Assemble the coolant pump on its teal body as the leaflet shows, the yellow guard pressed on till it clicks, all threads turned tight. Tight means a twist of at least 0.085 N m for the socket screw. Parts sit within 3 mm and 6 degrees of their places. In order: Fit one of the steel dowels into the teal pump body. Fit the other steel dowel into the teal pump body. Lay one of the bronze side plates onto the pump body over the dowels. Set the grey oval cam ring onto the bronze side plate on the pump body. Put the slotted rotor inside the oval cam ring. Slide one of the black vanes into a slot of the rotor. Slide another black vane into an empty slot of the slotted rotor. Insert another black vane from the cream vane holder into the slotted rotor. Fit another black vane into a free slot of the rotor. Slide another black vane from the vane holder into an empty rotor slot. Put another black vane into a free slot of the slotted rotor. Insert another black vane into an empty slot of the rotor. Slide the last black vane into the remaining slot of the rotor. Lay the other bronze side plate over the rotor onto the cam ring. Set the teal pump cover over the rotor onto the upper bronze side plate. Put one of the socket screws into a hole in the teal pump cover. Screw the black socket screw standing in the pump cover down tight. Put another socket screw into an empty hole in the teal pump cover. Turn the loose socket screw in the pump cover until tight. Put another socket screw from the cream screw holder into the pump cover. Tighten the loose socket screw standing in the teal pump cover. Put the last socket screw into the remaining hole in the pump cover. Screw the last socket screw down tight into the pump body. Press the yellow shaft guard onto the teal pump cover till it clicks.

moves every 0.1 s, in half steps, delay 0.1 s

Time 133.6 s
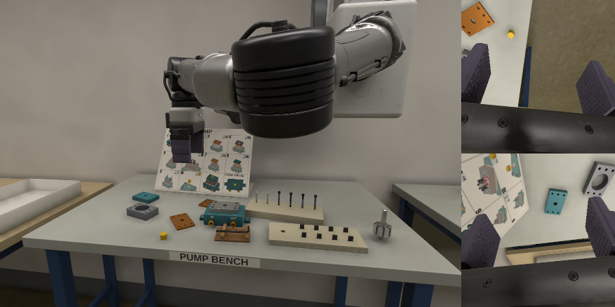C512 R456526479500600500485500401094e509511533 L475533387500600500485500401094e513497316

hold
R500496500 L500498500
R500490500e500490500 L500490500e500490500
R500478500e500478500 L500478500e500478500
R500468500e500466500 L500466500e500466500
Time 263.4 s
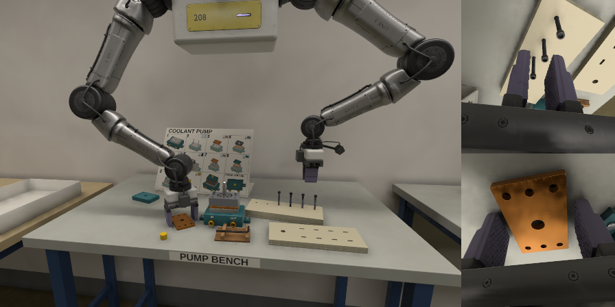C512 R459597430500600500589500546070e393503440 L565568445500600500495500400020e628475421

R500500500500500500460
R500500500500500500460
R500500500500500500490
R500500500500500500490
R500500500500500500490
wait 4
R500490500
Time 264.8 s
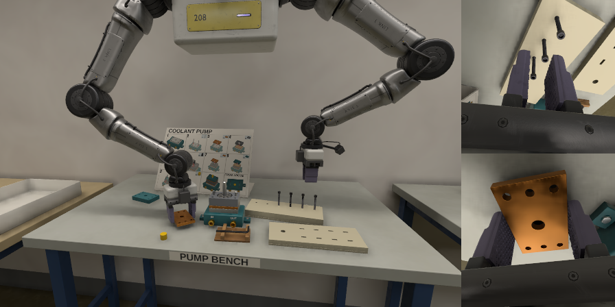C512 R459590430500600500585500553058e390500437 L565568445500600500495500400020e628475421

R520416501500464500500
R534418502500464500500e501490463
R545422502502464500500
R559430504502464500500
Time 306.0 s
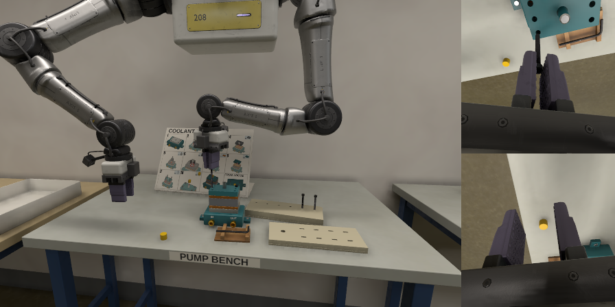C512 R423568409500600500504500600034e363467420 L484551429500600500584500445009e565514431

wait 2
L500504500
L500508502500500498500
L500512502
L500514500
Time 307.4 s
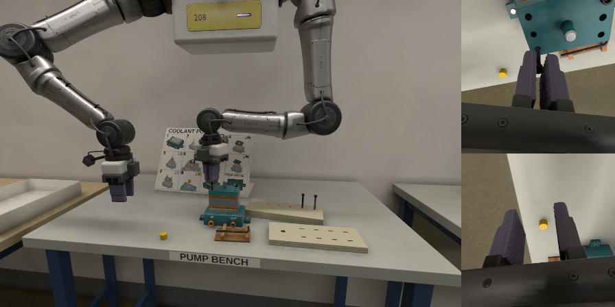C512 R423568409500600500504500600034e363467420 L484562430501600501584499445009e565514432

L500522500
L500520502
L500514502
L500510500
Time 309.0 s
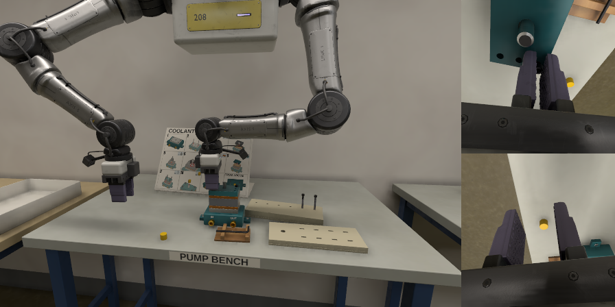C512 R423568409500600500504500600034e363467420 L484568429501600500474500404009e560508403

L500502502502566499504
L500502502502526500500
hold
L500502498
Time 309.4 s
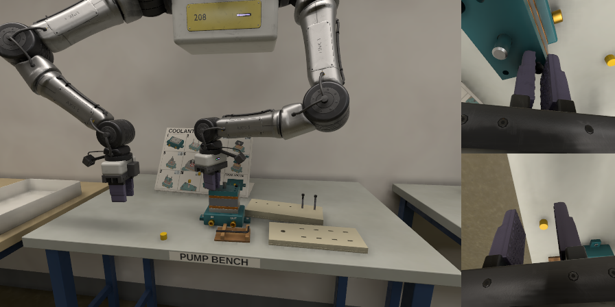C512 R423568409500600500504500600034e363467420 L484568430501600500438501422013e557506398

L509500490
L518502486500498502500
L518502492
L509500504500500502500
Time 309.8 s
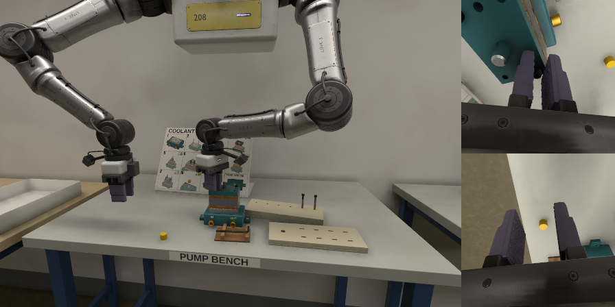C512 R423568409500600500504500600034e363467420 L486568428500600500438500421013e560505397

L484500523
L466500537e459510517
L462500528
L479500501
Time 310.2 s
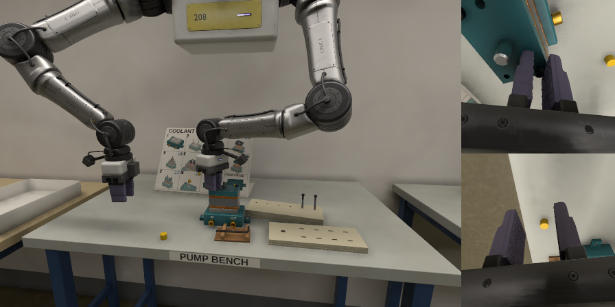C512 R423568409500600500504500600034e363467420 L482568431500600500438499421013e555506399

L511500470
L534500459
L536500471498500500500
L521500499
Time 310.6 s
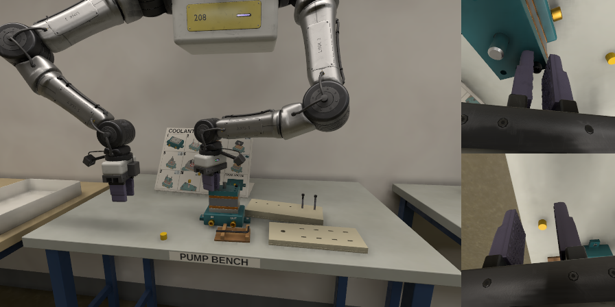C512 R423568410500600500504500600034e363467420 L486569428500600501438501422013e560504396

L487500528
L466500541
L463500526
L479500501
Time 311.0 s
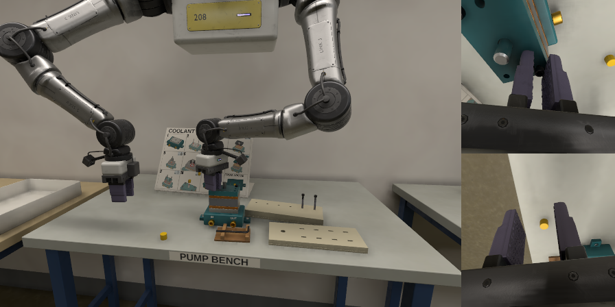C512 R423568409500600500504500600034e363467420 L482568431500600499438499421013e555506399

L511500472
L534500459
L536500471
L521498499
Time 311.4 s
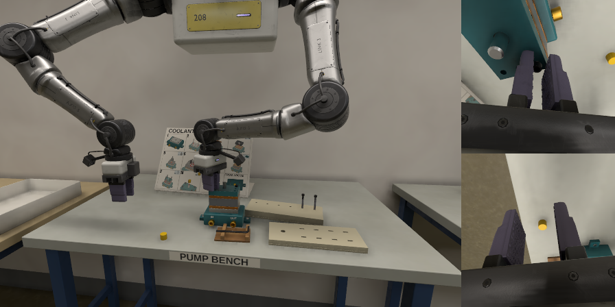C512 R423568410500600500504500600034e363467420 L486569428500600501438501422013e560505396

L489498528
L466500539
L462500528
L477500501
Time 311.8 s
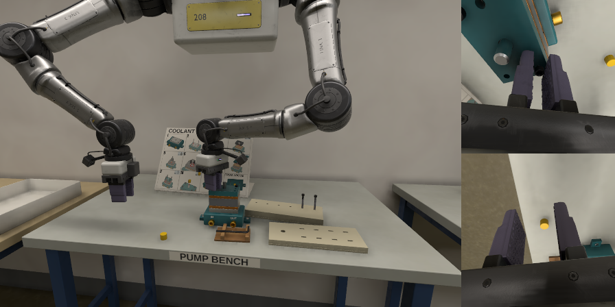C512 R423568409500600500504500600034e363467420 L482568431500600499438500421013e555506400

L511500472
L534500459e534484469
L536500471
L519500498
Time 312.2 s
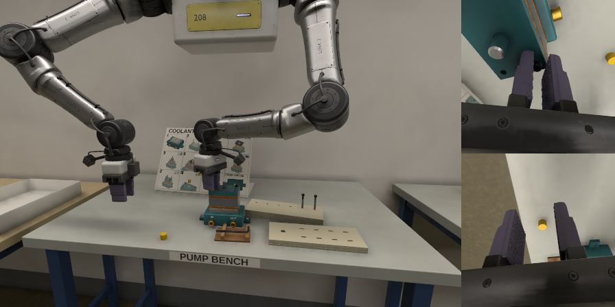C512 R423568410500600500504500600034e363467420 L486568428500600500438501422013e560504396

L489500528
L466500541
L463500526
L480500499
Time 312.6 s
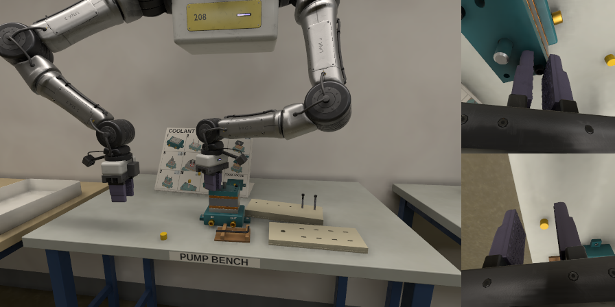C512 R423568409500600500504500600034e363467420 L482568432500600499438499422013e555506399

L511500470
L534500459
L536500470
L521500497
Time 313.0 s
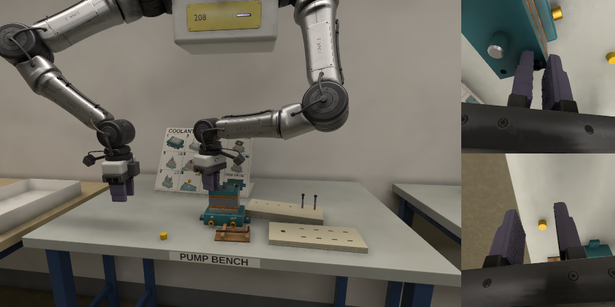C512 R423568410500600500504500600034e363467420 L486569428500600501438501422013e560505396

L489498528
L466500541
L462500528
L477500501
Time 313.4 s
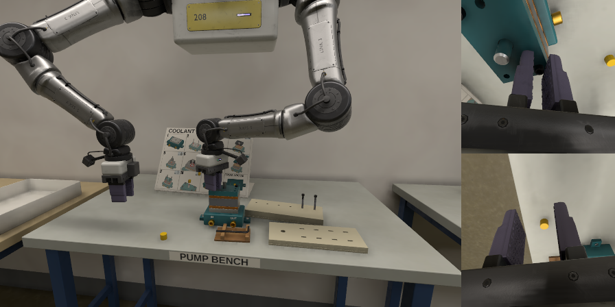C512 R423568409500600500504500600034e363467420 L482568431500600499438500421013e555506400

L511500470
L534500459
L536500471
L521500499
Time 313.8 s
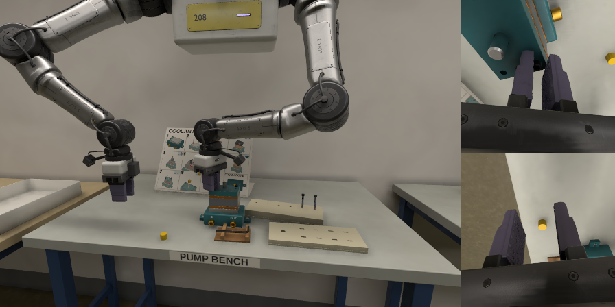C512 R423568410500600500504500600034e363467420 L486569428500600501438501422013e560505397

L490498526
L466500539
L471500528
L490500506e487498495
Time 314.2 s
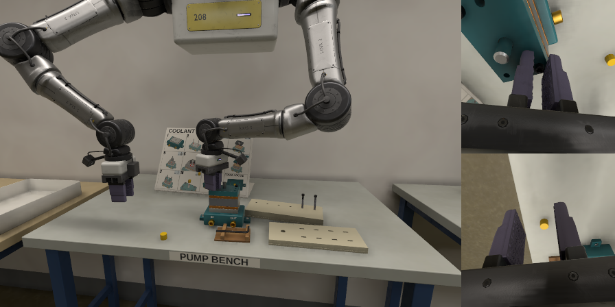C512 R423568409500600500504500600034e363467420 L483568431500600499438499422013e556507400

L499500496
hold
hold
hold
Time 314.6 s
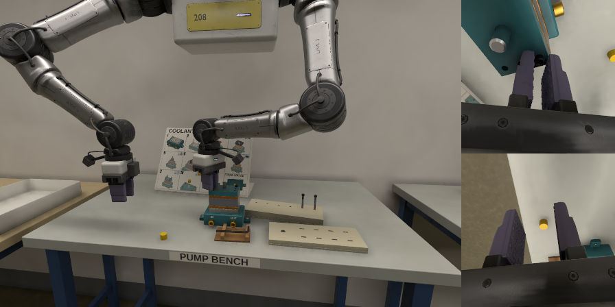C512 R423568409500600500504500600034e363467420 L482568431500600500438500422013e555506399

L508500494500484500500
L515500489500466500500
L512502495500444500500
L502500499500432500500
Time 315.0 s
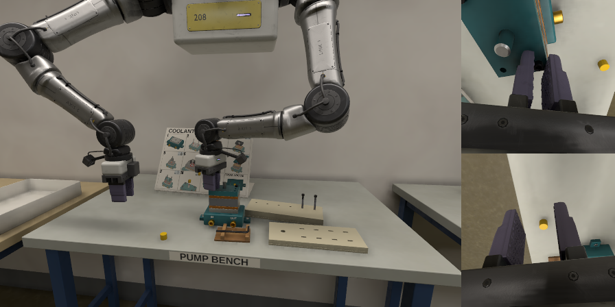C512 R423568409500600500504500600034e363467420 L484569429500600500458500409013e560507402

L500500502500452500500
hold
hold
L500500500500500500487
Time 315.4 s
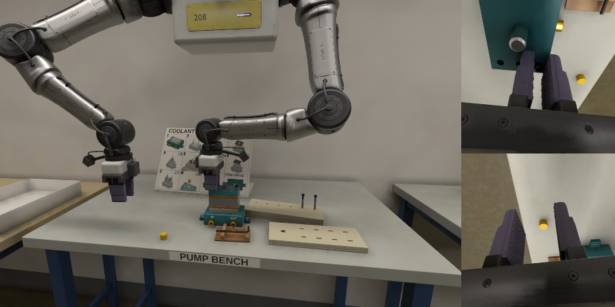C512 R423568409500600500504500600034e363467420 L484569430500600500479500402013e561509407

L500500500
hold
hold
hold
hold
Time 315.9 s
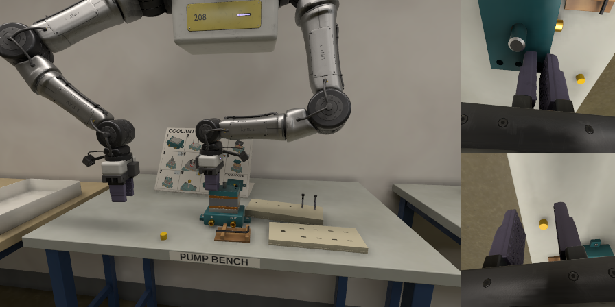C512 R423568409500600500504500600034e363467420 L484569429500600500479500402008e561509407

L500500500500506500500
L500500500500532500500
L500500500500562500500
L500500500500576500500
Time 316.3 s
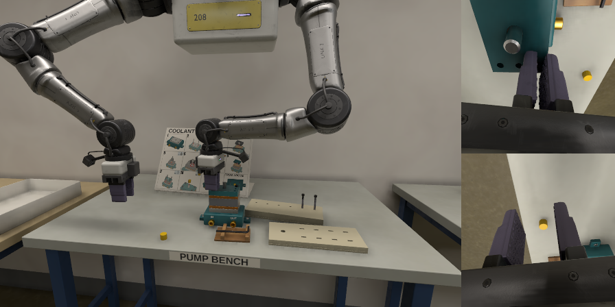C512 R423568409500600500504500600034e363467420 L484569429500600500457500410007e560507402

L500500500500578500500e470476444
L500500500500580500500
L500500500500574500510
L500500500500546500500
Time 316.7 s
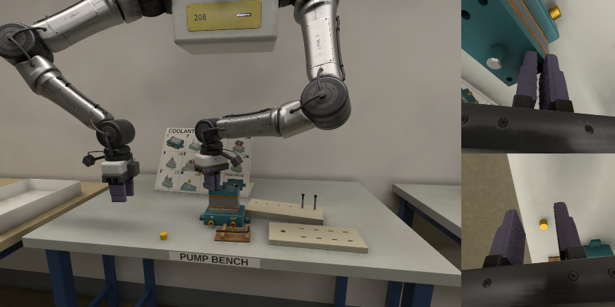C512 R423568409500600500504500600034e363467420 L484569429500600500415500447008e554502392

L500500500500518500500
hold
hold
hold
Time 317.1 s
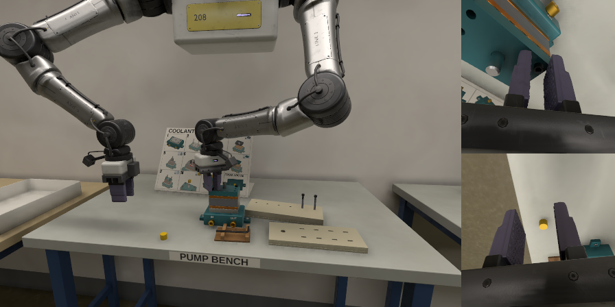C512 R423568409500600500504500600034e363467420 L484569429500600500411500454017e553502390

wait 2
L500500500500464500495
L500500502500432500500
L501500502500438500500
L500500500500462500500
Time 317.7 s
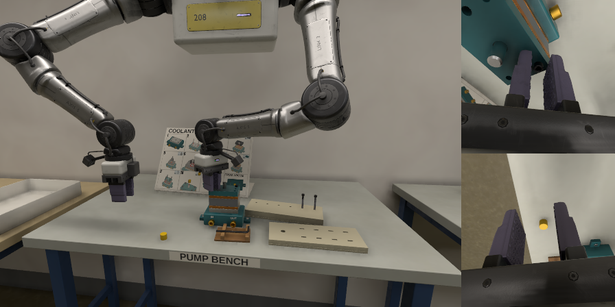C512 R423568410500600500504500600034e363467420 L484569430500600500432500427012e557505397

L488500505500482500500
L483500512
L482498508
L489500495
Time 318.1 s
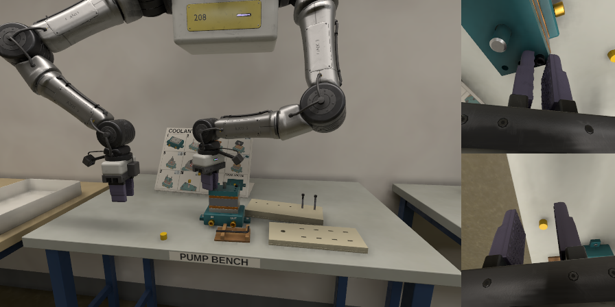C512 R423568409500600500504500600034e363467420 L481568431500600500438500421013e555506399

L514500477
L532500462
L536500471
L524500495
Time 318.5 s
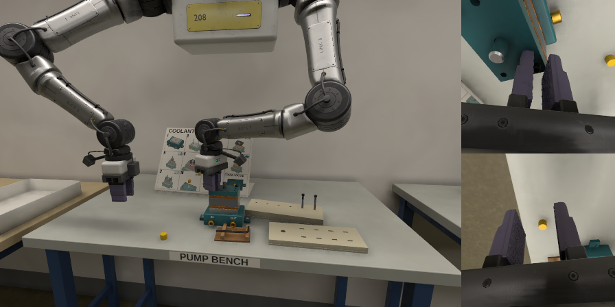C512 R423568410500600500504500600034e363467420 L486568427500600501438501421013e560505397

L492500525
L466500541e461510517
L471500528
L491500504
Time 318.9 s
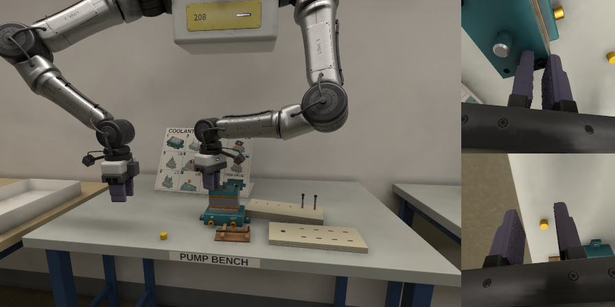C512 R423568409500600500504500600034e363467420 L482568432500600499438500421013e555506399

L501500496
hold
L500500498
hold
hold
